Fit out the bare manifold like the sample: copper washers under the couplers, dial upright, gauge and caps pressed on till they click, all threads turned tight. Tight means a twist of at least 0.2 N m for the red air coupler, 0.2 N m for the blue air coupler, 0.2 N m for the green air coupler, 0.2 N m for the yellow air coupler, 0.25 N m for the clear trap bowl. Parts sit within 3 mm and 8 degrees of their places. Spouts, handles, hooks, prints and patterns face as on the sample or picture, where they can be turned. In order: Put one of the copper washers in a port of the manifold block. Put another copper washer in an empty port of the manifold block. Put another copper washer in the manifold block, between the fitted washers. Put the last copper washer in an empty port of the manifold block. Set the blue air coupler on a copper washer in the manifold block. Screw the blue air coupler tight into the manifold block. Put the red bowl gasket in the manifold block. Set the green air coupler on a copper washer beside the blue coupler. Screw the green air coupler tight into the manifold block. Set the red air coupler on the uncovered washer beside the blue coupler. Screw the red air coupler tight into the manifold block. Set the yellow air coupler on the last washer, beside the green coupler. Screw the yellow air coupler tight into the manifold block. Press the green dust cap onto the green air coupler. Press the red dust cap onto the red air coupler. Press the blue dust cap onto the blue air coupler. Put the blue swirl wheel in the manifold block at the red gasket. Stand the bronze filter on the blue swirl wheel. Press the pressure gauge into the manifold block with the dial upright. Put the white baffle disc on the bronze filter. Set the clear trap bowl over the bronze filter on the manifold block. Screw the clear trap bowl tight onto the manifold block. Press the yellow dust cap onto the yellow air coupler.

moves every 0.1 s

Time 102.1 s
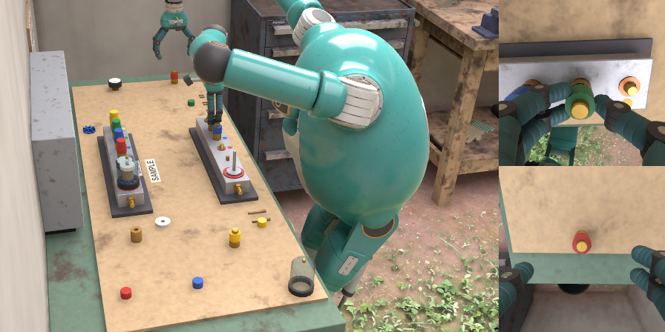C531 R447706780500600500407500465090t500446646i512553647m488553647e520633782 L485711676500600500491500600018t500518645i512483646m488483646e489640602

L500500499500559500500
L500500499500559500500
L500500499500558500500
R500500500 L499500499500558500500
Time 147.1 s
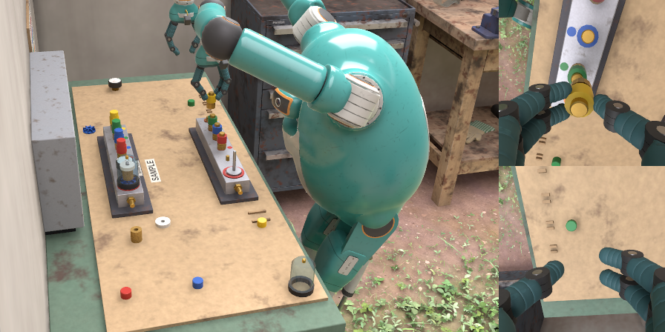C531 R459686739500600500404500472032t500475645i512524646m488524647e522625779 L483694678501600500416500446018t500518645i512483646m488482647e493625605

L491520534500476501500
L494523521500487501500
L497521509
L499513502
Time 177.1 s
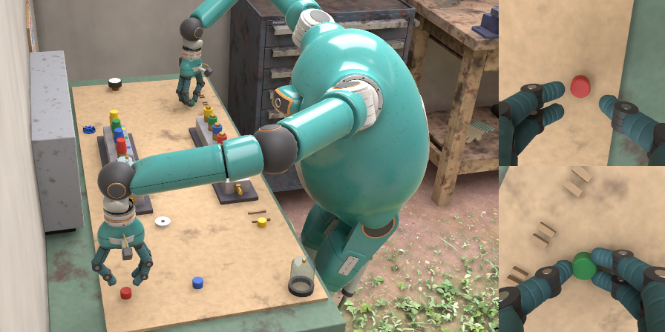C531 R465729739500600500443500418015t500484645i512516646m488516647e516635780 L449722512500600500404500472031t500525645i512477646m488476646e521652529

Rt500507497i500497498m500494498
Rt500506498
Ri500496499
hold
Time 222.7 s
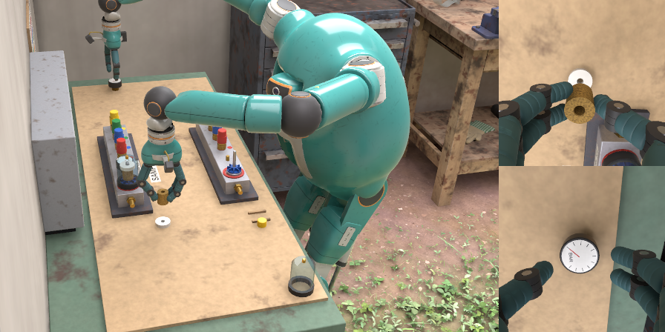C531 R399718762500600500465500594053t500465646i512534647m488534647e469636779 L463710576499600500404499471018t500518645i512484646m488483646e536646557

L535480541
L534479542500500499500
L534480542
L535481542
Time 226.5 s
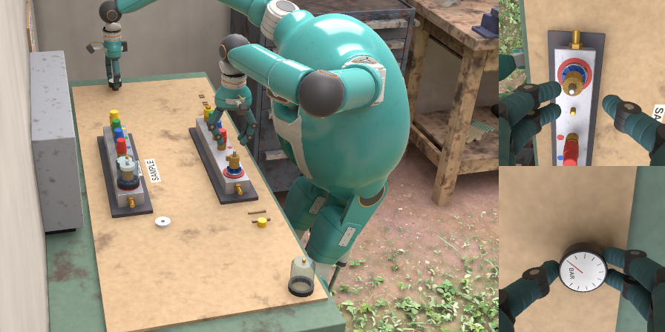C531 R400726762500600500465500594038t500471646i512527648m488527648e467639778 L498695614500600500404500471040t500529646i512472646m488472647e545634555

Rt500508497i500495498m500495498 L466516462i500498500
Rt500513496i500492497m500492497 L465523462e496513498
Rm500491497 L466525463e493513500
Ri500491498 L467525462e491514501
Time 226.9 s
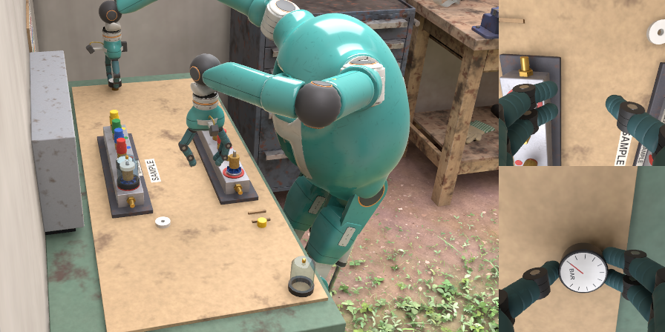C531 R399726761500600500465500594037t500473645i512526647m488527647e467638777 L482703598500600501404501471043t500531646i512470646m488470647e543640555

Rt500512497m500491498 L467527462
L466526463
L468526465
L471526468
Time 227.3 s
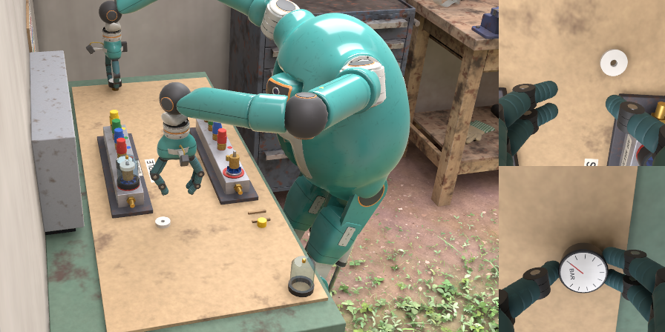C531 R399726761500600500465500594037t500473646i512526647m488527647e467638777 L468714583501600500404501471044t500531646i512470646m488470647e537648556

L479523477
L488519487
L495511495
hold
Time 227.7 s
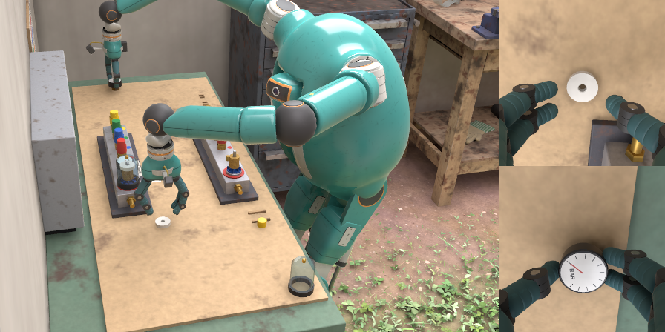C531 R399726761500600500465500594037t500473646i512526647m488527647e467638777 L461723576500600500404501471044t500531646i512470646m488470647e533653558

hold
hold
R502492497
R506484493500498500500
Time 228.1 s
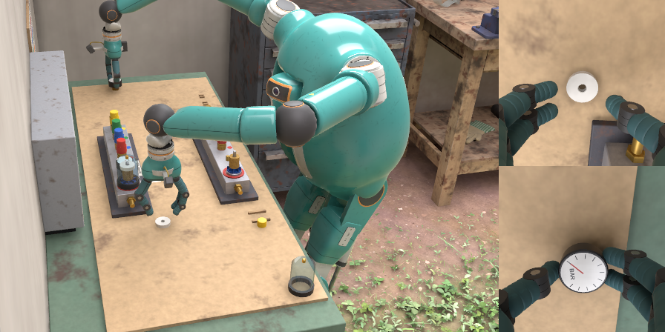C531 R400725761500600500465500594037t500473646i512526647m488527647e467638778 L461723576500600500404500471044t500531646i512470646m488470647e533653558

R517480481500493500500
R528481468500488500500
R535483459500485500500
R538485456500484500500
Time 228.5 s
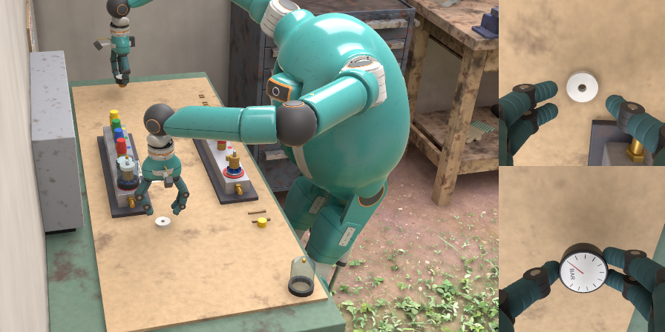C531 R410717748500600500451500587037t500473646i512526647m488527647e472633782 L461723576500600500404500471044t500531646i512470646m488470647e533653558

R539486455500484500500e505488499
R539486454500484500500
R539487454500484499500
R539487455500483499500
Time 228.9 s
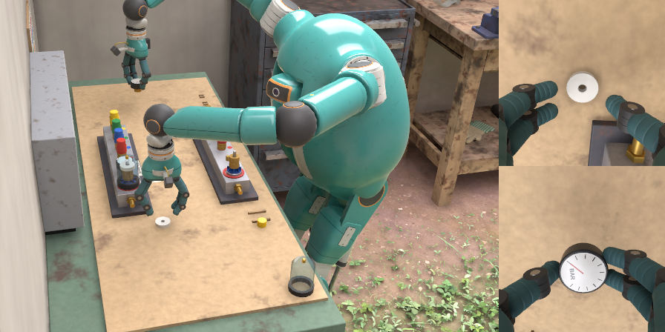C531 R426711727499600500431499573037t500473646i512526647m488527647e473628780 L461723576500600500404500471044t500531646i512470646m488470647e533653558

R539488455500483499500
R539487454500484500500e493487479
R539487454500484500500e493483474
R540487454500483499500
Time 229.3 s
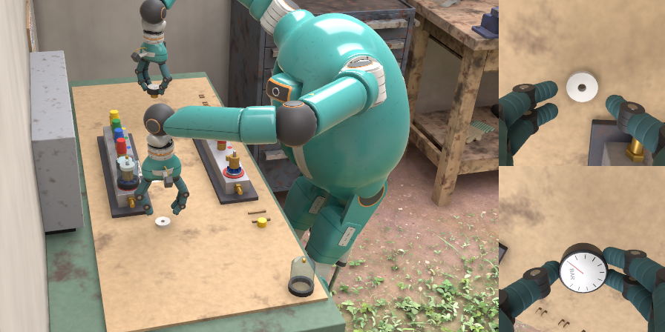C531 R442706707499600500415499553036t500473645i512526647m488527647e470622772 L461722576500600500404500471044t500531646i512470646m488470647e533653558

R539488455500484499500
R538488455500484499500
R539487454499484500500e495485460
R539487454499483500500e498483457
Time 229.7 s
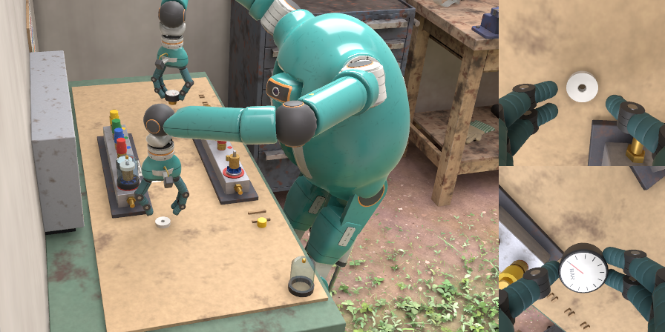C531 R458700686500600500405499531036t500473645i512526647m488527647e466616756 L461723576500600500404500471044t500531646i512470646m488470647e533653558

R539487455500483500500
R539487455500484499500
R539488454500484499500
R538488454499484500500e508491450
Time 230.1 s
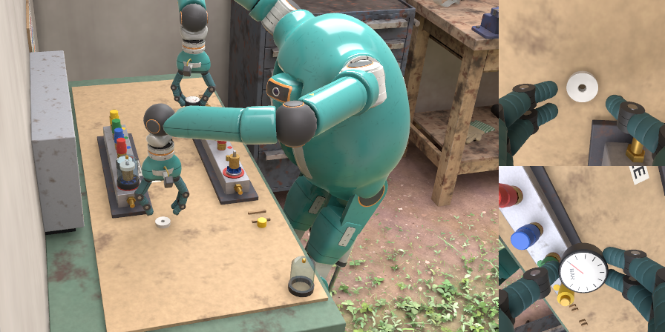C531 R474695665500600501400500506036t500473645i512526647m488527647e465611735 L461723576500600500404500471044t500531646i512470646m488470647e533653558

R539490454499483500500e513491448
R539494454500484500500
R537502457500485500500
R533508460499486500500
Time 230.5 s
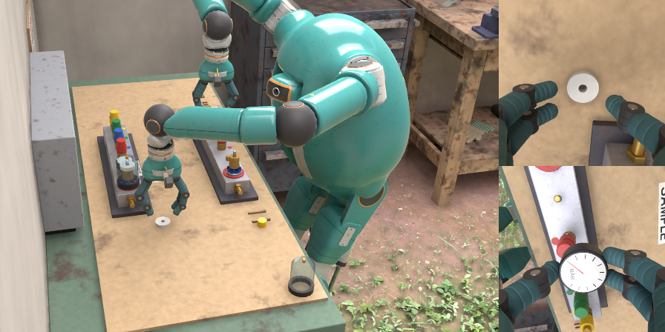C531 R490692644499600501402500482036t500473645i512526647m488527647e470609712 L461723576500600500404500471044t500531646i512470646m488470647e533653558

R526519469499490499500
R519528477500494499500e508513468
R510529487
R504524494
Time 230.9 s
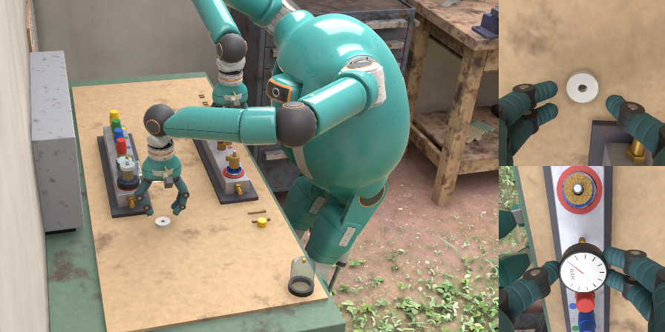C531 R498703633500600501404500472036t500473645i512526647m488527647e472615697 L461723576500600500404500471044t500531646i512470646m488470647e533653558

R501513499
R500505501
hold
R500500500
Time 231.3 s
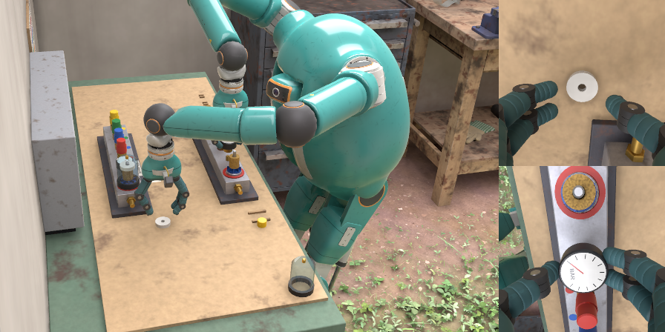C531 R498706633500600500404500472036t500473645i512526647m488527647e472617696 L461723576500600500404500471044t500531646i512470646m488470647e533653558

R500500500
R500506500499501500500
R500512500
R500513500500501500500
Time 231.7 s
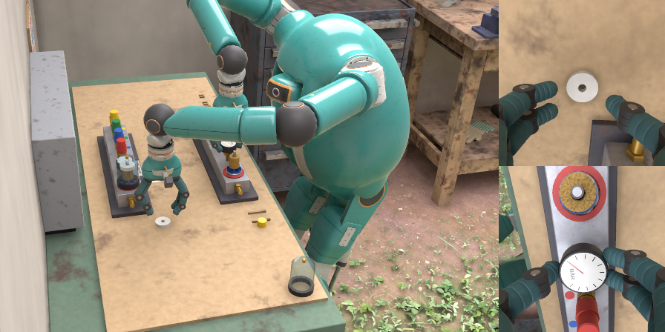C531 R498710633500600500404500473036t500473645i512526647m488527647e471618696 L461723576500600500404500471044t500531646i512470646m488470647e533653558

R500510500
R500509500
R500508500
R500505500
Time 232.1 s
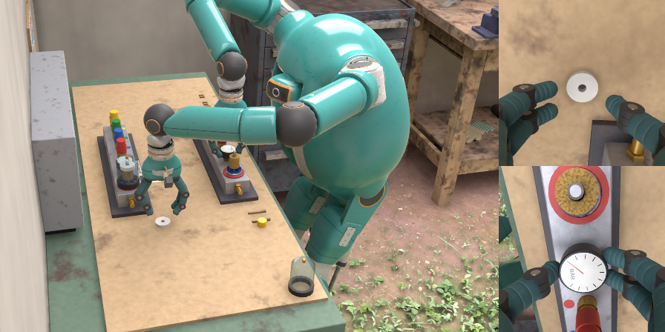C531 R499714633500600500404500473036t500473645i512526647m488527647e471620694 L461723576500600500404500471044t500531646i512470646m488470647e533653558

hold
hold
Rt500522492i500482495m500482495
Rt500536482i500471489m500471489
R500503500t500542476i500465485m500465485
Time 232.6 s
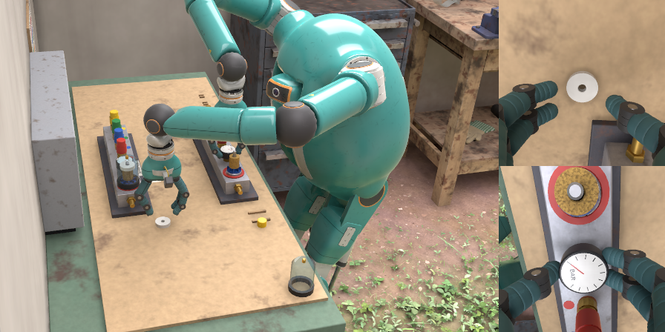C531 R499714633500600500404500473034t500474645i512526647m488526647e471620694 L461723576500600500404500471044t500531646i512470646m488470647e533653558

R500506500t500542476
R500508500i500465485m500465485
R499511500
R499514500i500465484
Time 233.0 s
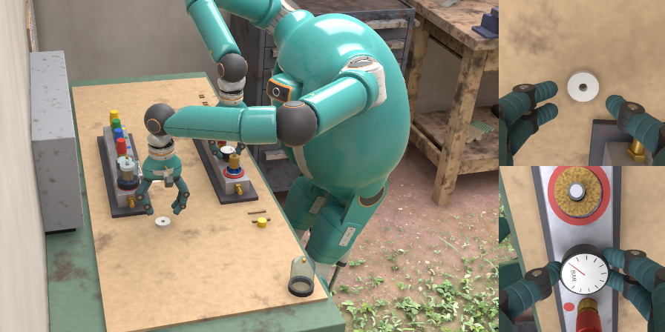C531 R499714633500600499404500473034t500475644i512526646m488526646e471621694 L461723577500600500404500471044t500531646i512470646m488470647e533653558

R499515500
R499515500
hold
hold
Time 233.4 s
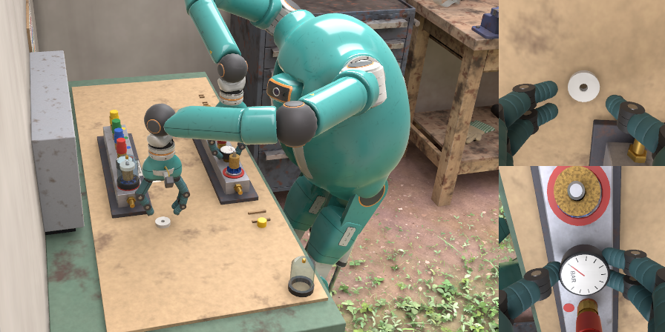C531 R499715633500600499404499473033t500475644i512525646m488526646e471621694 L461723577500600500404500471044t500531646i512470646m488470647e533653558

R499515500501500500500
hold
hold
R499510500
R499505500
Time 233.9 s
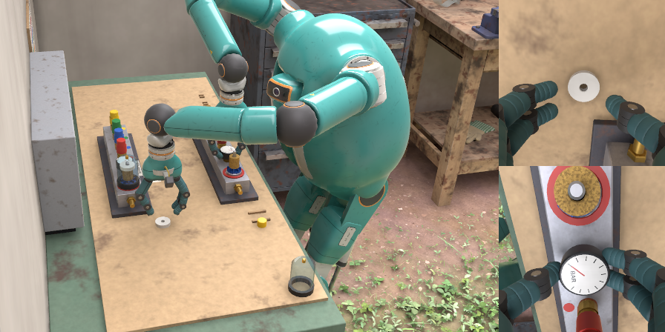C531 R499714633499600499404499473034t500475644i512525646m488526646e471621694 L461723577500600500404500471044t500531646i512470646m488470647e533653558

R499501500
R499498500
R500498500
R500498500
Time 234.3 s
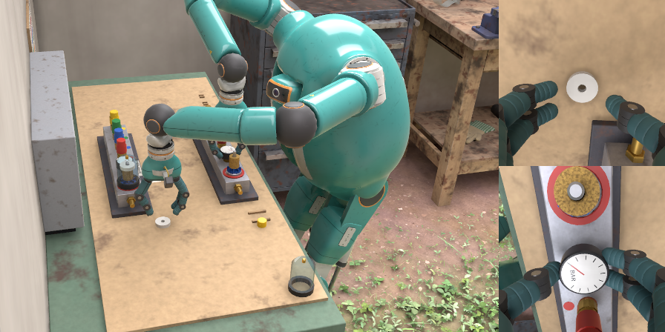C531 R499714633500600500404500473034t500475644i512525646m488526646e471621694 L461723576500600500404500471044t500531646i512470646m488470647e533653558

hold
L500501500
Rt500533485i500474491m500473491 L500503500
Rt500512497i500491498m500490498 L500511500
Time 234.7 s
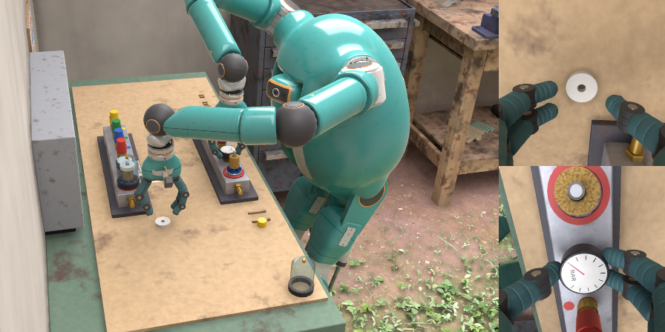C531 R499714633499600500404499473034t500475644i512526646m488526646e471621694 L461723576500600500404500471044t500531646i512470646m488470647e533653558

Rt500499500i500501500m500501500 L499519499
Rt500498500i500502500m500502500 L499520499
R500497500t500501499i500499499m500499499e502496501 L499516500t500496500i500504500m500505500
R500488500t500500499i500500499m500500499 L501510500t500495500i500505500
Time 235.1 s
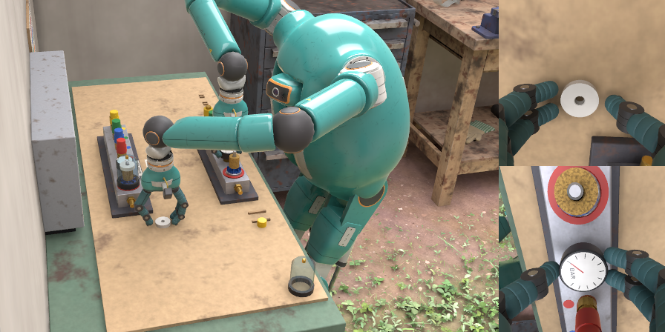C531 R498713633500600500404499473039t500472645i512528646m488528646e471620694 L461730576500600500404500471040t500529646i512472646m488472647e532656559

R498478503t500495500i500506500m500506500 Lt500495500m500505500
R488473516t500484500i500516500m500516500 Lt500495500i500505500m500505500
R477471530t500483501i500517500m500517500 Lt500495500i500505500m500505500
R468475540i500512500m500512500e483487552 L499502500t500495500i500505500m500505500
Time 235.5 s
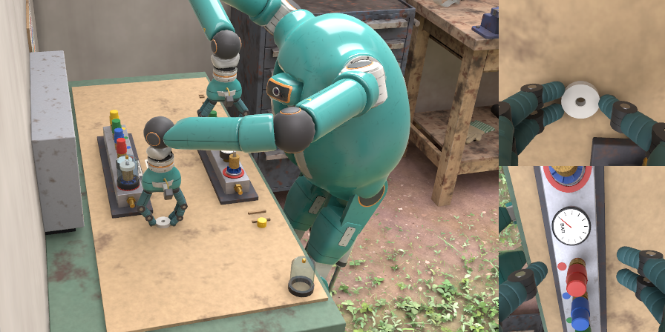C531 R492701642499600499404499473067t500457645i512542646m488542646e469614705 L461730576500600500404500471030t500524646i512477647m488477647e532657559

R464481545e485490556 Lt500495500i500501500m500505500
R464486547e487495558 Lt500499500m500501500
R463488547t500499500e491499559 Lt500496498i500503499m500503499
R463490547e494502559
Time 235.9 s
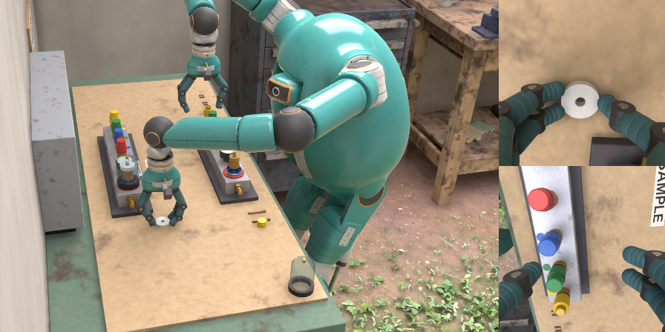C531 R477695663500600499404499473074t500454645i512545646m488545647e465611730 L461730576500600500404500471029t500523645i512477646m488477647e532656559

R463490548e497507557 Li500504499
R463489547e502507556 Lt500496499
R463491546e505509553
R462490546e508511550
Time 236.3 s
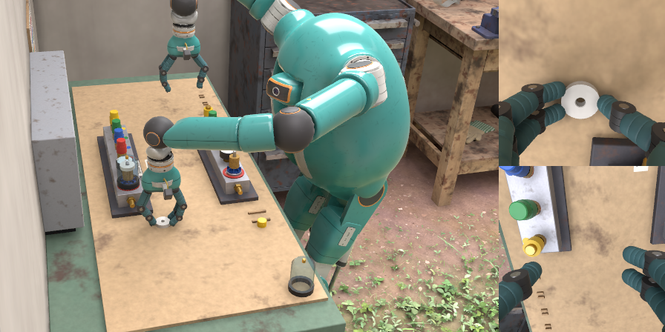C531 R462690685499600499404499473074t500454645i512545646m488545647e466615756 L461730576500600500404500471028t500523645i512477646m488478646e532656559

R462490547501500499500e511511547
R462491548e513512543
R463491546e514512539
R464493545e513512532
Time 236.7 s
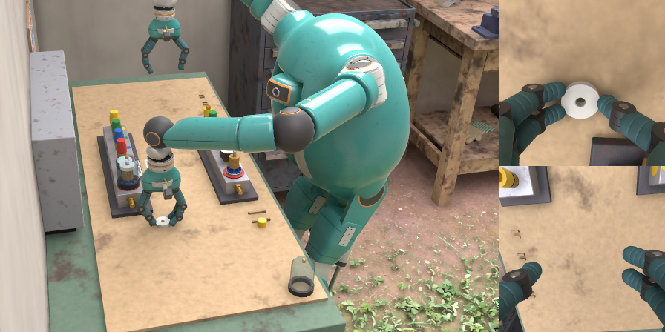C531 R447686706500600499404500473074t500454645i512545646m488545647e473620774 L461730576500600500404500471028t500523645i512477646m488478646e532657559

R465494543e512510526
R473500533
R482504522
R492504511
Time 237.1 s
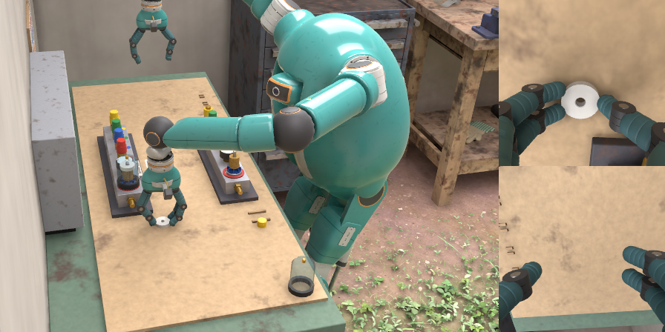C531 R437686720500600500404500473074t500454645i512545646m488545647e477624783 L461730576500600500404500471028t500523645i512477646m488478646e532657559

R497502503
hold
hold
hold
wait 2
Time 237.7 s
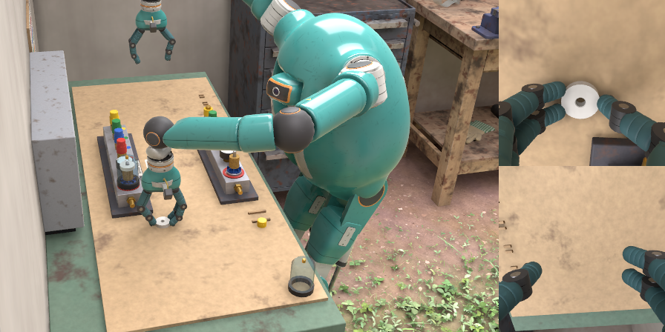C531 R437686720500600500404500473074t500454645i512545646m488545647e477625783 L461730576500600500404500471028t500523645i512477646m488478646e532657559

R499500499
hold
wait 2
L500497500
L500492500
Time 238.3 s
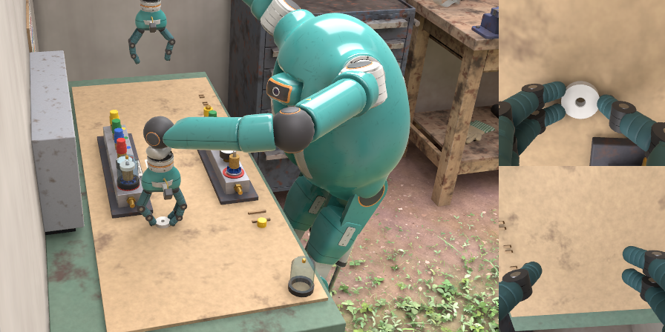C531 R437686720500600500404500473074t500454645i512545646m488545647e477625783 L461730576500600500404500471028t500523645i512477646m488477646e532656559

L502483502
L505476506
L514469515
L522465525e516477494
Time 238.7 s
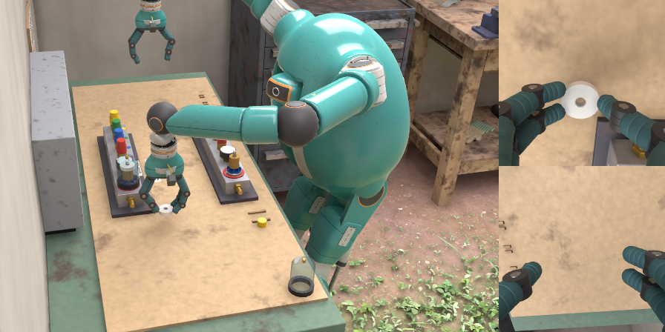C531 R437686720500600500404500473074t500454645i512545646m488545647e477625783 L464720579500600500404500471028t500523645i512477646m488477646e535651557

L529465532e517476494
L533469536e517479495
L535473538
L535474540
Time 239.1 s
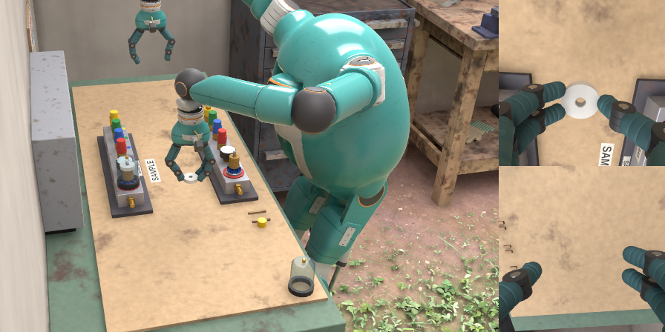C531 R437686720500600500404500473074t500454645i512545646m488545647e477625783 L478706594499600500404499471028t500523645i512477646m488477646e542642555

L536479540
R500500500 L536480541
L534484539
L531490535e499488504
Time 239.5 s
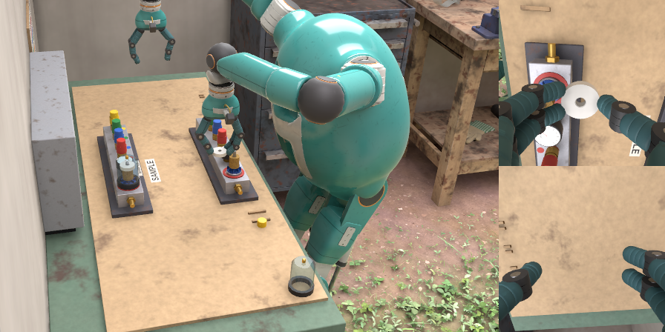C531 R437686720500600500404500473074t500454645i512545646m488545647e477625783 L494697610499600500404499471028t500523645i512477646m488477646e545636555

L522500526
L514508516
L507508507
L502503502
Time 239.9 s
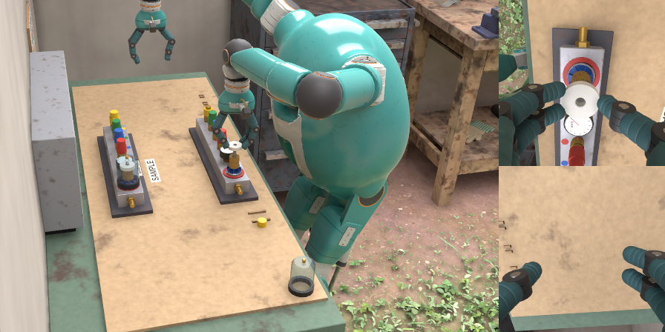C531 R437686720500600500404500473074t500454645i512545646m488545647e477625783 L502699618500600500404500471028t500523645i512477646m488477646e544635556

hold
hold
L499505500
L499509500
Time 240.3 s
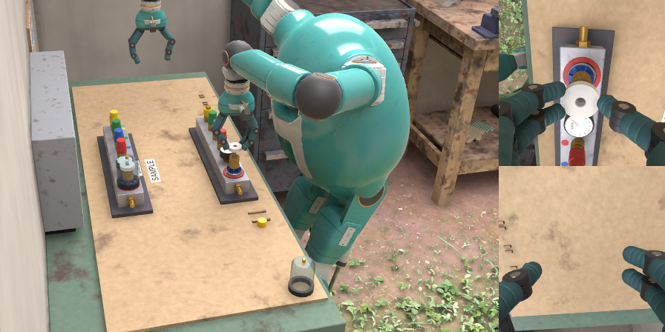C531 R437686720500600500404500473074t500454645i512545646m488545647e477625783 L502700618500600500404500471028t500523645i512477646m488477646e543635556

L499510500
L499509500
L500509500
L500508500
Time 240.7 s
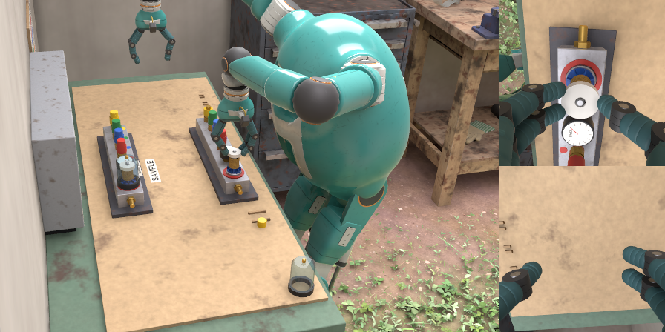C531 R437686720500600500404500473074t500454645i512545646m488545647e477625783 L501704618500600500404500471028t500523645i512477646m488477646e542638556

L500505500
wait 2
Lt500497500i500503500
Lt500499500i500501500m500501500
Lt500501500i500499500m500499500
Lt500502500i500498500m500498500
Lt500503500i500496500m500496500
Lt500504500i500495500m500495500
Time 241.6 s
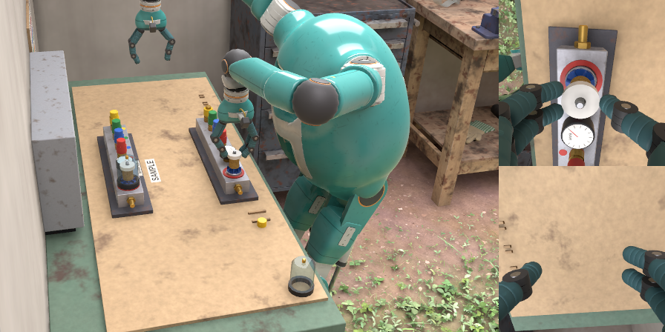C531 R437686720500600500404500473074t500454645i512545646m488545647e477625783 L501705618500600500404500471032t500525646i512475647m488475647e542638555

Lt500504500
Lt500503500i500498500
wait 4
L500499499t500504500i500496500m500497500
L503492495t500511500i500490500m500490500
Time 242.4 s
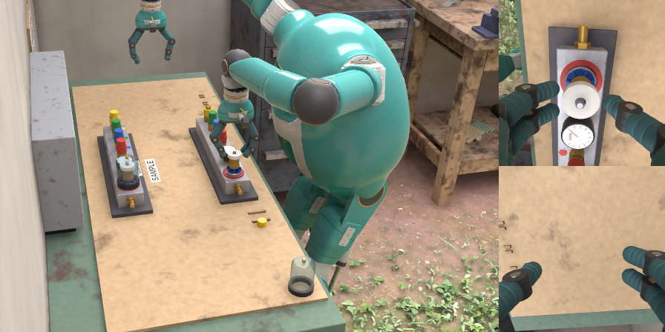C531 R437686720500600500404500473074t500454645i512545646m488545647e477625783 L501705618500600500404500471040t500529646i512472647m488471647e542638555

L506485487t500510500
L514487471
L522493454
L527498446
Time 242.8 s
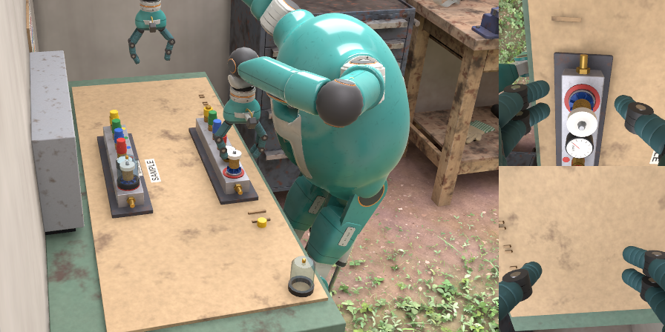C531 R437686720500600500404500473074t500454645i512545646m488545647e477625783 L505700608500600500404500471059t500539646i512463647m488462647e557636550

L528500444e565497493
L528501444e563496500
L527501445
L527502444
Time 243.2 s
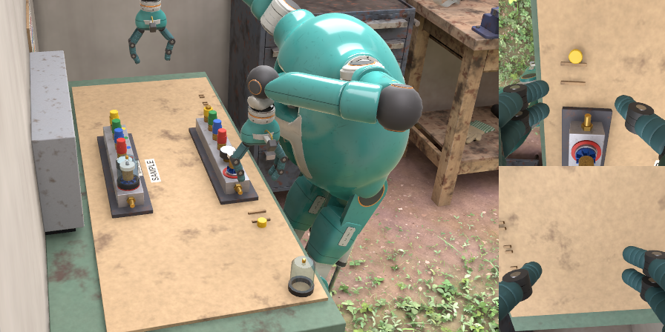C531 R437686720500600500404500473074t500454645i512545646m488545647e477624783 L517700580500600501404500471060t500539646i512462647m488462647e585636548

L527503444
L527503444
L526502445
L526502444500500500500
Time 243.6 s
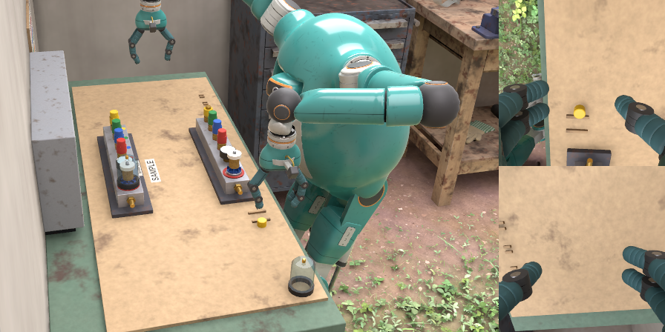C531 R437686720500600500404500473074t500454645i512545646m488545647e477625783 L528701555500600501404500471060t500539646i512462647m488462647e602634552

L527503444
L526505445
L524507448
L519509460
